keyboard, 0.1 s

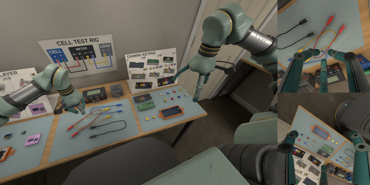R 239 305 347, 0 100 0, -93 0 -37, 142, tips 0 -82 147, 71 41 147, -71 41 147. L -328 477 330, 0 100 -1, -93 0 -36, 26, tips 0 21 146, 18 -10 146, -18 -10 147. Base. Camera 589, 0 71 70, 100 0 0

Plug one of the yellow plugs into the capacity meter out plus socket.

L> d15 f2 w10 e6
